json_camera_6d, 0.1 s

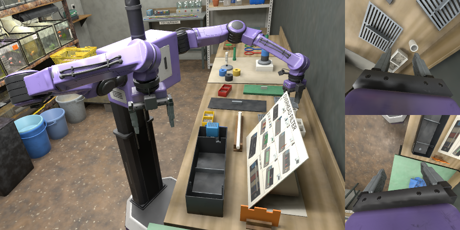R -54 29 742, 10 84 53, 98 -18 10, 94. L 603 -66 1271, 9 84 53, 96 -22 19, 58. Base. Camera 791, -10 -84 -53
{"right": {"position": [-0.054, 0.029, 0.742], "rotation": [-0.185, -0.508, 0.841, 0.978, -0.183, 0.104], "gripper": 0.094}, "left": {"position": [0.603, -0.066, 1.271], "rotation": [-0.273, -0.492, 0.827, 0.958, -0.220, 0.185], "gripper": 0.058}, "base": [0.000, 0.000, 0.000]}

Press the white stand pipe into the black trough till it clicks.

{"right": {"position": [-0.054, 0.029, 0.742], "rotation": [-0.185, -0.508, 0.841, 0.978, -0.183, 0.104], "gripper": 0.094}, "left": {"position": [0.636, -0.068, 1.282], "rotation": [-0.311, -0.478, 0.821, 0.945, -0.246, 0.215], "gripper": 0.057}, "base": [0.000, 0.000, 0.000]}
